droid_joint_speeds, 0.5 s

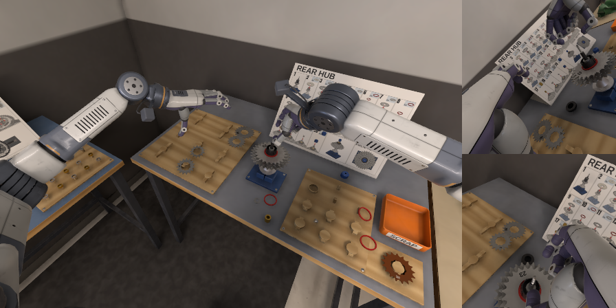R joints 78 30 -77 98 51 -64 82, 621 2 198, 2 43 -90, 100 -3 1, 30, tips 16 15 107, 16 78 108, 6 43 74, -10 40 66, -21 39 59. L joints 53 52 -43 89 103 -54 -41, 625 212 198, 22 -35 -91, -48 78 -41, 96, tips 15 36 107, 22 -130 107, 4 -130 108, -13 -131 105, -31 -125 84. Torso joints 708. Base. Head 13 45. Camera 129 19 596, 68 16 -71, 23 -97 0

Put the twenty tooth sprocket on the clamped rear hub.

[0.00, 0.01, 0.01, 0.01, 0.00, 0.00, 0.00, 0.68, 0.000, 0.000, 0.000, 0.000, 0.000, 0.000, 0.000, 0.000, 0.000, 0.000, 0.000, 0.000, 0.000, 0.000, 0.000, 0.01, 0.00, -0.01, 0.01, -0.01, 0.00, 0.01, 0.00, 0.000, 0.000, 0.000, 0.000, 0.000, 0.000, 0.000, 0.000, 0.000, 0.000, 0.000, 0.000, 0.000, 0.000, 0.000, 0.000, -0.002, 0.000, -0.098, 0.00, 0.00]
